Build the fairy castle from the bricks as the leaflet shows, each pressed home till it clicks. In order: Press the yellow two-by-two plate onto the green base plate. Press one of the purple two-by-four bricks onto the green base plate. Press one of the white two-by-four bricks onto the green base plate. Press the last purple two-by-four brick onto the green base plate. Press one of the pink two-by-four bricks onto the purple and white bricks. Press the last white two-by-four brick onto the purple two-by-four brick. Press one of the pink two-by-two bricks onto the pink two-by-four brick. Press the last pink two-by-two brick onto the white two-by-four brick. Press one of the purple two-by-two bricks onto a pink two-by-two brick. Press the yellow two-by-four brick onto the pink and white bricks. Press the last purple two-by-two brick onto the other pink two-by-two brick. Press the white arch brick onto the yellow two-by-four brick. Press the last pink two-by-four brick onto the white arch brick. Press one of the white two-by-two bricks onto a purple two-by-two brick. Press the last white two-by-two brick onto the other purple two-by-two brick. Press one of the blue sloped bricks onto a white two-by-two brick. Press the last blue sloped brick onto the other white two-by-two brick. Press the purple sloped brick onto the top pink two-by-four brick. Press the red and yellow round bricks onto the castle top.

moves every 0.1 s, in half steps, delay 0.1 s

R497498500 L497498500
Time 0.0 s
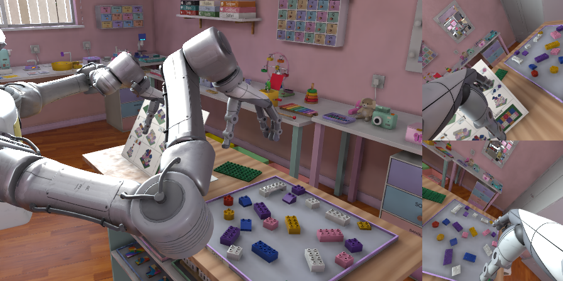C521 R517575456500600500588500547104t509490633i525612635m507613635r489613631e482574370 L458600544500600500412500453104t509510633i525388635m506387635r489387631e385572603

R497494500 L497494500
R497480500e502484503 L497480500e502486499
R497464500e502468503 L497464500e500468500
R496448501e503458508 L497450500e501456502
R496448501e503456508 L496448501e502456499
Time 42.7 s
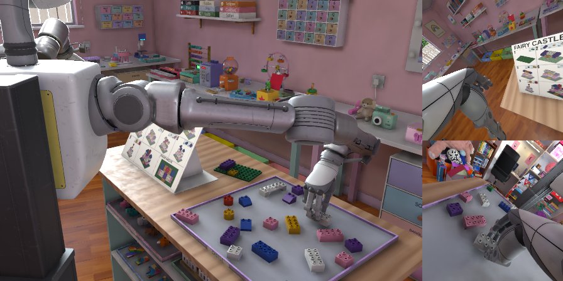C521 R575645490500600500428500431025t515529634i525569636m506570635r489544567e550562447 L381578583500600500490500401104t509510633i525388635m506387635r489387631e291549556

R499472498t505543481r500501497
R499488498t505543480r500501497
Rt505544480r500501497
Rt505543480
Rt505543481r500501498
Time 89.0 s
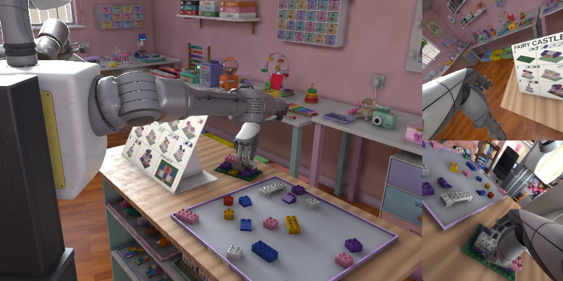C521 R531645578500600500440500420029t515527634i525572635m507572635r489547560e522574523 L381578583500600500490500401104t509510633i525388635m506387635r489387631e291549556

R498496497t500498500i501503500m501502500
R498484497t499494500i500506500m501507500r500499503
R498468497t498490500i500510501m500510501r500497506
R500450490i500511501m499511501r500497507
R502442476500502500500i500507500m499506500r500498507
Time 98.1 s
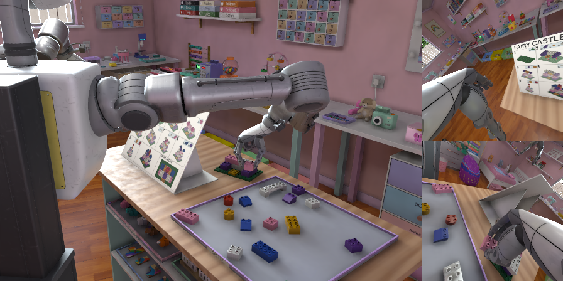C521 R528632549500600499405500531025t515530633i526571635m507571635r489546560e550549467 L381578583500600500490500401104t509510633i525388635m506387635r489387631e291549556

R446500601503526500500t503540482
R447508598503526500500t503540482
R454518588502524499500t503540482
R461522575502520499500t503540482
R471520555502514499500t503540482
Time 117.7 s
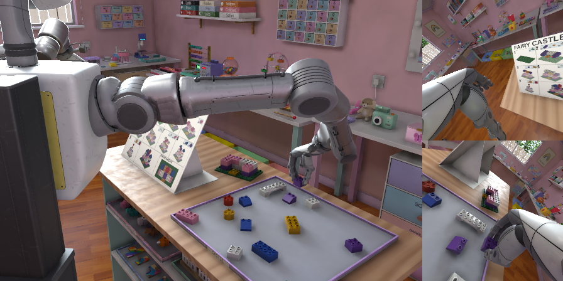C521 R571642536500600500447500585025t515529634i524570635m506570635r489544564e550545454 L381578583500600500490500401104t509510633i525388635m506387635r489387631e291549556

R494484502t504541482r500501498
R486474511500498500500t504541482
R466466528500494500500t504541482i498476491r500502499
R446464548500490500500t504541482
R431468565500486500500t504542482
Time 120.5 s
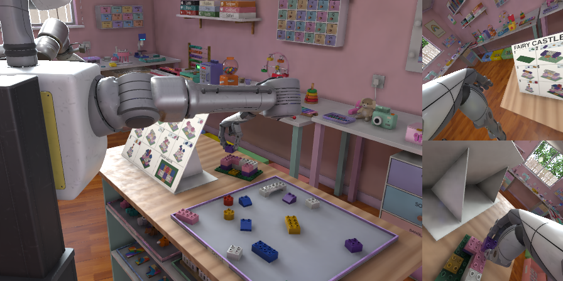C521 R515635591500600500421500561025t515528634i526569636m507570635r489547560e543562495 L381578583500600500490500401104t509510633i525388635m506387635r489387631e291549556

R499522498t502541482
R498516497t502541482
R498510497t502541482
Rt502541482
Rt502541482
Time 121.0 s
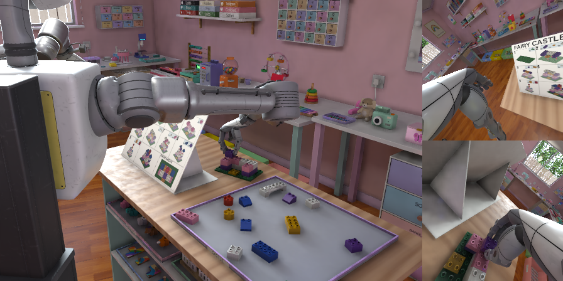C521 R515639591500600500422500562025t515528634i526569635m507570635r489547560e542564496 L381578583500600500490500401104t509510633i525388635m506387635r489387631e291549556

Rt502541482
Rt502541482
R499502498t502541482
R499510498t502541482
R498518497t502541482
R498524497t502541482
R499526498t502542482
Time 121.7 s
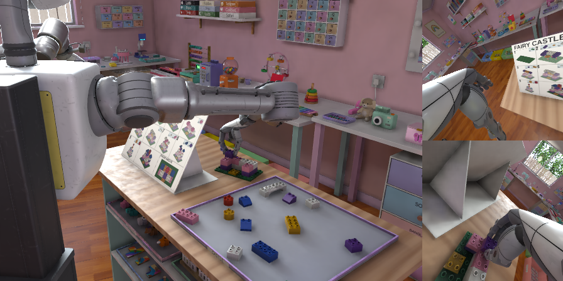C521 R515640591500600500422500562025t515528634i526569635m507570635r489547560e542565496 L380578583500600500490500401104t509510633i525388635m506387635r489387631e291549556

R498526497t505543481
Rt505543481
Rt505543481
Rt505543481
R498522497t503533488i498483494m499486494
R498512497t501512497i499494498m500495498
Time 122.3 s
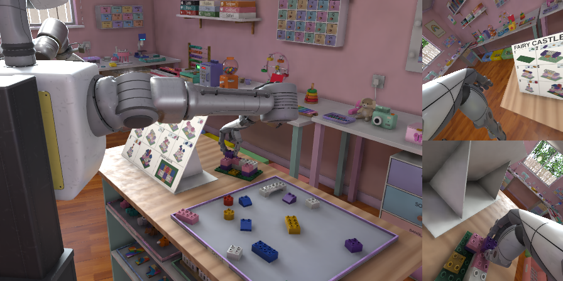C521 R515640591500600501422500562025t515528634i526568635m507570634r489547560e542566497 L380578583500600500490500401104t509510633i525388635m506387635r489387631e291549556

R498500497t500499500i500501500m500501500
R499498496
Ri500501500m500501500
Rt500501500i500501500m500501500
R498496497t500498500i500503500m500503500
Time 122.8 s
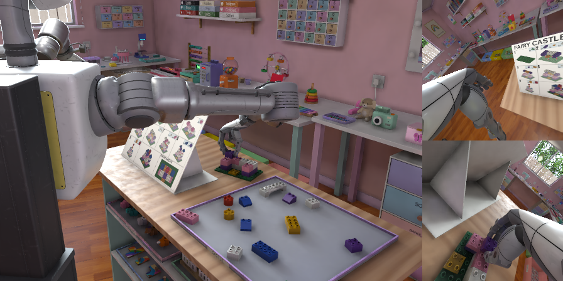C521 R515640591500600500422500562029t514525634i526570635m507571634r489547560e542565496 L381578583500600500490500401104t509510633i525388635m506387635r489387631e291549556

R499486498t499495499i500508500m500507500r500499503
R498470497t499492500i500512500m500511501r500499506
R500452490t499492500i500512500m500511501r500499506
R504442479500496500500t499496500i500507500r500499506
R515450451500490500500r500498505
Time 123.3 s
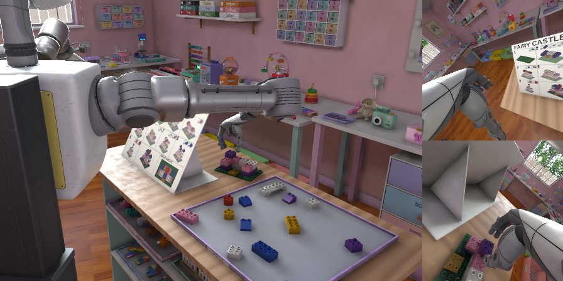C521 R515634590500600500421500562051t513517634i526584635m507584635r489545567e543562495 L381578583500600500490500401104t509510633i525388635m506387635r489387631e291549556

R526464422500486500500
R535480403500484500500r500499502
R537490394498482501500
R538496391498480501500
R538500391498480501500
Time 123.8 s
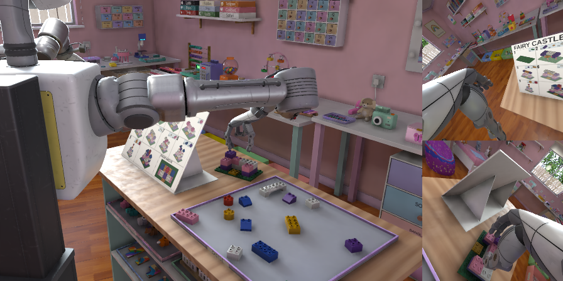C521 R523627568501600500414500551052t513516633i526585635m507585635r489543571e548553478 L381578583500600500490500401104t509510633i525388635m506387635r489387631e291549556

R538500391498480501500
R538502391498480501500
R538506391498480501500
R536510392498482501500
R538512391498482501500
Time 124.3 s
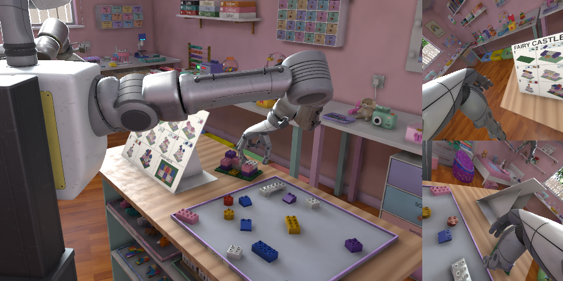C521 R534628540500600501406500535053t513516633i526585635m507585635r489543571e549541460 L381578583500600500490500401104t509510633i525388635m506387635r489387631e291549556

R538512391500480500500
R539512393499480498500
R536510395497482500500
R536510395497482500500
R536514395500482500500
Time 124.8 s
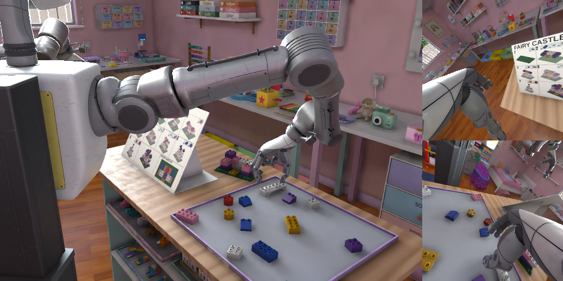C521 R544631513500600500402500518053t513516633i526585635m507585635r489543571e546529450 L381578583500600500490500401104t509510633i525388635m506387635r489387631e291549556

R536520395500482500500
R533526402499482498500
R528530418497484500500
R522528436497488500500
R513522458499492498500
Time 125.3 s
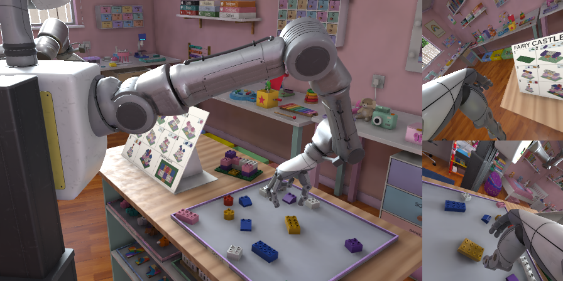C521 R553638488499600500400499503053t513516633i526585635m507585635r489543571e545524447 L381578583500600500490500401104t509510633i525388635m506387635r489387631e291549556

R506512475
R500506487
R498502494
hold
R499498498
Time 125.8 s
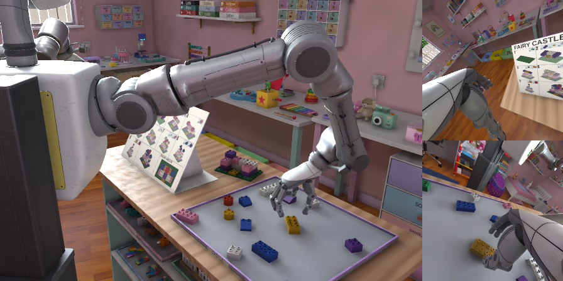C521 R555641484500600500400500501053t513516633i526585635m507585635r489543571e545525447 L381578583500600500490500401104t509510633i525388635m506387635r489387631e291549556

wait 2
R497510500500498500500t500502501i500498500m500498500
R500526500t501505501i500495500m500495500
R500536500
R499534498t501505500i500495500m500495500
R498524497t501504500i500496500m500495500
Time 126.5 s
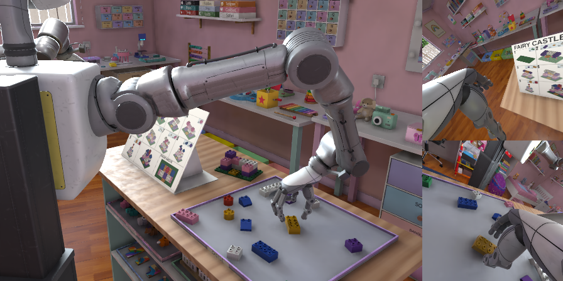C521 R555646484500600500400500500044t514520634i526581635m507581635r489543571e546529448 L381578583500600500490500401104t509510633i525388635m506387635r489387631e291549556

R498512497t501504500i500496500m500495500
R499502498t501504500i500496500m500495500
Rt501504500i500496500m500495500
Rt501504500i500496500m500495500
Rt501504500i500496500m500495500
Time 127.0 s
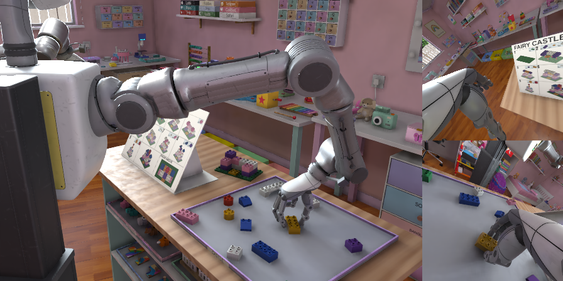C521 R555650484500600500400500500031t515526634i526574635m507574635r489543571e547532448 L381578583500600500490500401104t509510633i525388635m506387635r489387631e291549556

Rt500499500i500496500m500500499
Rt501509498i499497499m500496498
Rt503526492i498490497m500488495r500501497
R497494500t505541483i497483494m499481492r500500497
R497484500t505543481i497480493m499479491r500500497
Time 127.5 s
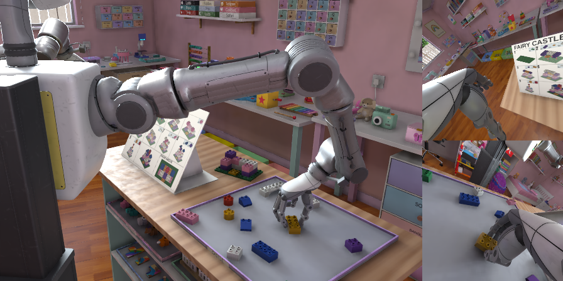C521 R555650484500600500400500500027t515529634i525572635m507572635r489544570e547532448 L381578583500600500490500401104t509510633i525388635m506387635r489387631e291549556

R498472497t505542481i498479493m499478491r500500497
R498462497t505541481r500500497
R496460498t505541481m498478490r500500497
R497472500t505541481r500501497
Rt505541481r500501497
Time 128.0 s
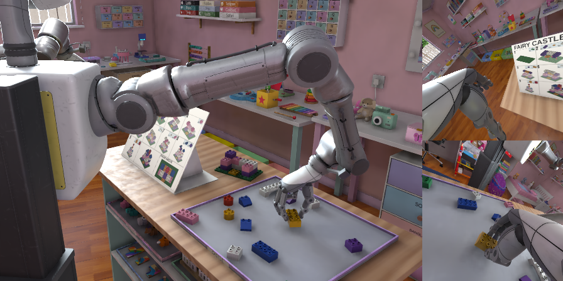C521 R555643484500600500400500500025t515530634i527571635m508572635r489544565e546526447 L381578583500600500490500401104t509510633i525388635m506387635r489387631e291549556

Rt505541481i496479492r500501497
Rt505541481
R499496498t505541481r500501498
R496486505500498500500t505541481
R492474516500494500500t504541481r500502499
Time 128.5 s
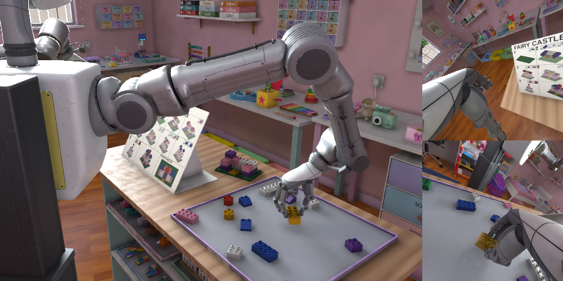C521 R555642484500600500400500500025t515530634i525572635m506571635r489545561e545526447 L381578583500600500490500401104t509510633i525388635m506387635r489387631e291549556

R484466542500488500500t504541481
R476464571500480500500t504541481
R470468593500474500500t504541481
R467476603500472500500t504541481
R465482607500470500500t504541481
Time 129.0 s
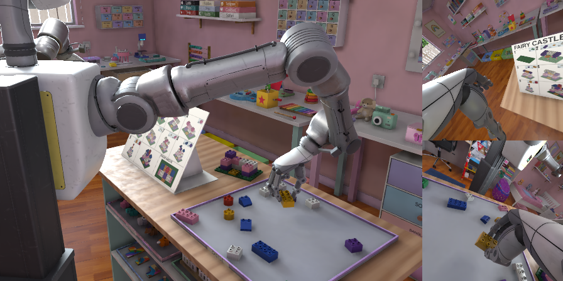C521 R551634498500600500401500486025t515530634i525572635m506571635r489547560e546528449 L381578583500600500490500401104t509510633i525388635m506387635r489387631e291549556

R467484608500470500500t504541481e518578560
R467482608500470500500t504541481
R465482609500470500500t503541481
R464484608500470500500t503541481
R464484608500470500500t503541481
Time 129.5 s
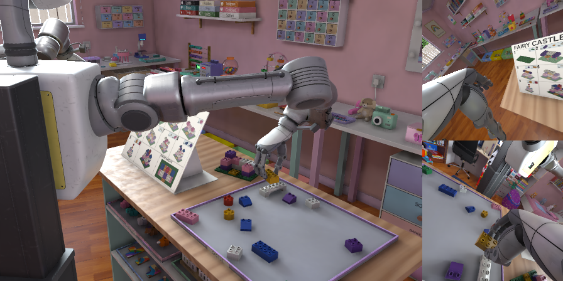C521 R542630527500600500408500460025t515530634i525572635m506571635r489547560e550547465 L381578583500600500490500401104t509510633i525388635m506387635r489387631e291549556

R465486609502470499500t503541481
R465488607502470499500t503541481
R464492608502470499500t503541481
R465496607502470499500t503541481
R464506605502470499500t503541481
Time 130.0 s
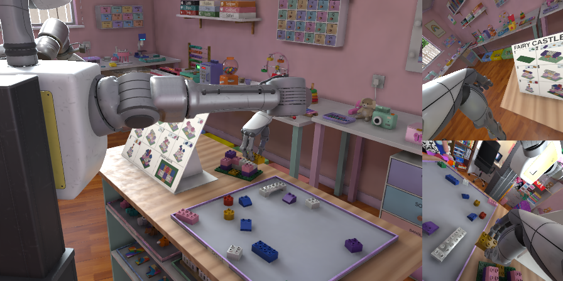C521 R534627555499600500423499436025t515530634i525572635m506571635r489547560e543561494 L381578583500600500490500401104t509510633i525388635m506387635r489387631e291549556

R468514600500472497500t503541481
R471522585500476497500t502541481
R477522565502480499500t502541481
R486518541502488499500t502541481
R491512522502492499500t502541481
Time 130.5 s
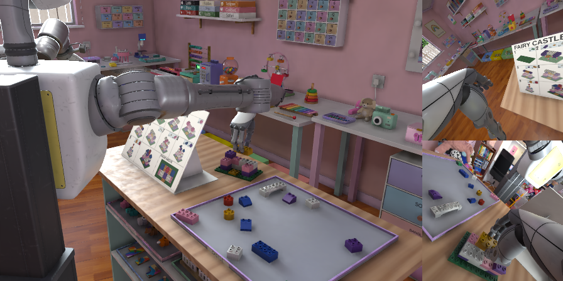C521 R526631580499600499440499420025t515530634i525572635m506571635r489547560e525567522 L381578583500600500490500401104t509510633i525388635m506387635r489387631e291549556

R496506508t502541481
Rt502541481
Rt502541481
R498500497502500499500t502541481
Rt501541481
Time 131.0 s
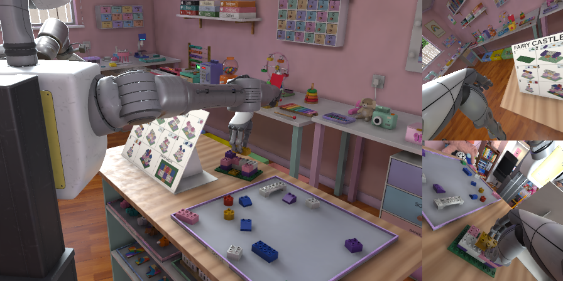C521 R525633584500600499443499418025t515530634i525572635m506571635r489547560e520567527 L381578583500600500490500401104t509510633i525388635m506387635r489387631e291549556

Rt501541481
Rt501541481
Rt501541481
R499496496t501541481
R498496494t501541481
Rt501540481
Rt501540481
